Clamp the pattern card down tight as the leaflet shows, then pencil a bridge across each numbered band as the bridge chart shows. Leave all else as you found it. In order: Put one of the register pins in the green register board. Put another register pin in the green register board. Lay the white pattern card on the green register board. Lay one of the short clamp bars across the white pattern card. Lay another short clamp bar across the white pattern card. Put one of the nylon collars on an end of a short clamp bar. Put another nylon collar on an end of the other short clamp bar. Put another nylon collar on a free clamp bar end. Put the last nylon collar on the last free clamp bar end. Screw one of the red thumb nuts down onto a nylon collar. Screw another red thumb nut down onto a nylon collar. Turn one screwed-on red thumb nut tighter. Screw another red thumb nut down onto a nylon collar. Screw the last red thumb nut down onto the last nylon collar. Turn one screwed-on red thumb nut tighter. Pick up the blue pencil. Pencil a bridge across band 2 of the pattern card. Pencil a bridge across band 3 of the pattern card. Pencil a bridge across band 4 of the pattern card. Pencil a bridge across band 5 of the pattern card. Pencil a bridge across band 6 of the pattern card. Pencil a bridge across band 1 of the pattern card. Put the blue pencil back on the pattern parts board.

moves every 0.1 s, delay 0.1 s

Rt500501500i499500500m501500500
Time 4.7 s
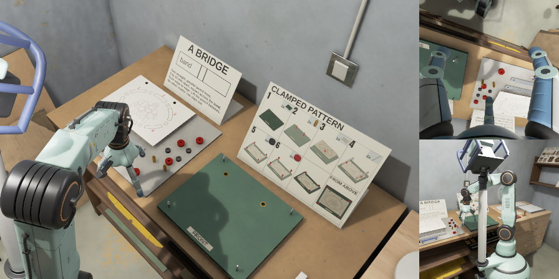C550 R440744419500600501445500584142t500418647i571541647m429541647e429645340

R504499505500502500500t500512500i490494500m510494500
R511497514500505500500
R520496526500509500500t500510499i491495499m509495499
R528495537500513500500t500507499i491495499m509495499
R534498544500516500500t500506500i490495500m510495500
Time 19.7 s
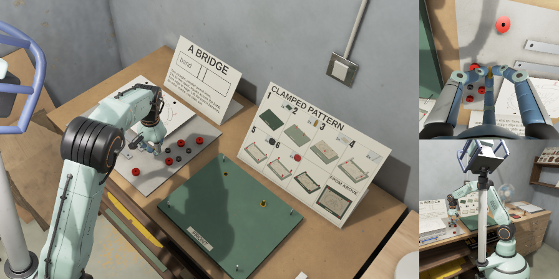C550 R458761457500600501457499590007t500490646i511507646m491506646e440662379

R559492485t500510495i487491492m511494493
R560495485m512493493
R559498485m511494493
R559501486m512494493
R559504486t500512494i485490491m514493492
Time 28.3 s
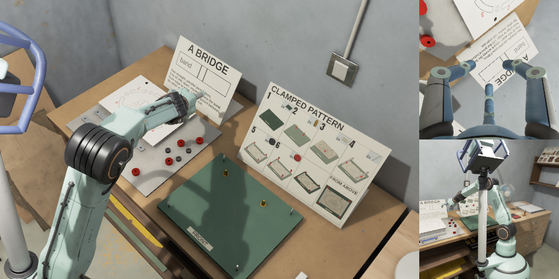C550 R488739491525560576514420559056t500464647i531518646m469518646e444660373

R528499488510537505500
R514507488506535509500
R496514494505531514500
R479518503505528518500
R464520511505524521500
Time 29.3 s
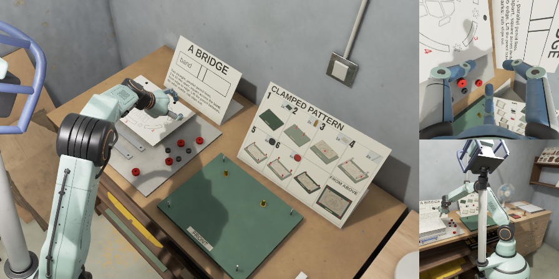C550 R463755495541578546589455497056t500464647i531518646m469518646e433667389

R439515509499510520500
R444513506498509518500
R449511504497507516500
R456508502498506514500
R465506501498504511500
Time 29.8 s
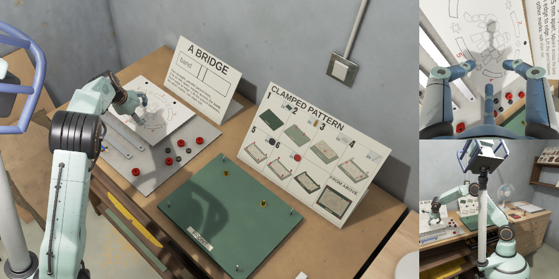C550 R433762498521590538597484482056t500464647i531518646m469518646e425671395

R475504501498503508500
R485502501499501505500
R494501500
R499500500500500501500
hold
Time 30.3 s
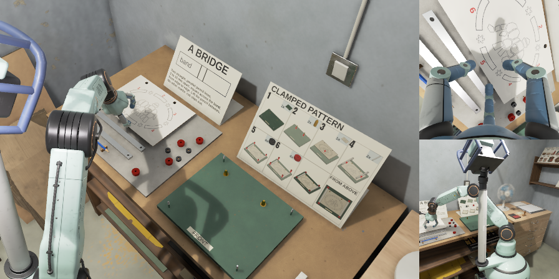C550 R425763498515592536598492480056t500464647i531518646m469518646e423672396

hold
R499511499501500499500
R498521499
R498526499501500499500
R500523499502500499500
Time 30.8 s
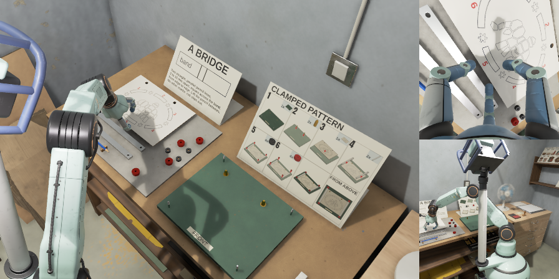C550 R425770498516591537598491480056t500464647i531518646m469518646e423674398

R501517499504500497500
R501508500506501495500
R499503499508501494500
R499500499509500493500
R499499499509500492500
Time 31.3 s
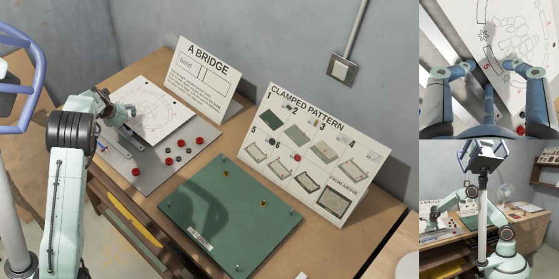C550 R425775498524585547596485478056t500464647i531518646m469518646e422673397

R499499499509501492500
R499499499510501492500
R499499499510501491500
R499500500508501491500m500500501
R499500500507501491500
